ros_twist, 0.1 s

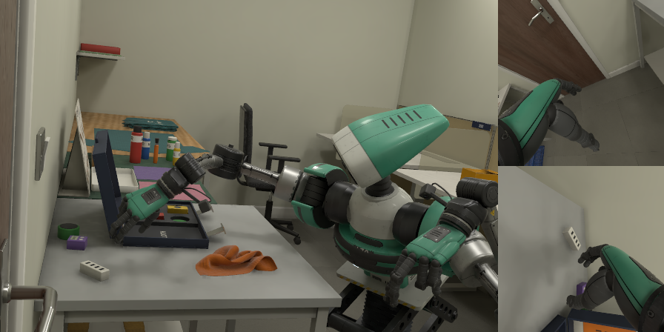R 695 -358 79, 4 -55 -84, 99 14 -5, 68, tips 15 5 124, 24 88 125, 7 88 125, -10 40 66, -21 39 60. L 541 328 153, -1 0 -100, -96 27 1, 96, tips 15 12 123, 23 -106 124, 6 -106 125, -10 -40 66, -22 -39 60. Base. Camera 1476 746 541, -72 -67 -19, -69 71 12

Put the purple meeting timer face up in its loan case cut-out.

right_twist: {linear: {x: 0.101, y: -0.033, z: 0.004}, angular: {x: 0.11, y: -0.17, z: -0.82}}
right_gripper: {position: 0.068}
right_thumb: {thumb_x: 0.000, thumb_y: 0.000, thumb_z: 0.000}
right_index: {index_x: 0.000, index_y: 0.000, index_z: 0.000}
right_middle: {middle_x: 0.000, middle_y: 0.000, middle_z: 0.000}
right_ring: {ring_x: 0.000, ring_y: 0.000, ring_z: 0.000}
right_little: {little_x: 0.000, little_y: 0.000, little_z: 0.000}
left_twist: {linear: {x: 0.000, y: 0.000, z: 0.000}, angular: {x: 0.00, y: 0.00, z: 0.00}}
left_gripper: {position: 0.096}
left_thumb: {thumb_x: 0.000, thumb_y: 0.000, thumb_z: 0.000}
left_index: {index_x: 0.000, index_y: 0.000, index_z: 0.000}
left_middle: {middle_x: 0.000, middle_y: 0.000, middle_z: 0.000}
left_ring: {ring_x: 0.000, ring_y: 0.000, ring_z: 0.000}
left_little: {little_x: 0.000, little_y: 0.000, little_z: 0.000}
cmd_vel: {linear: {x: 0.000, y: 0.000}, angular: {z: 0.00}}
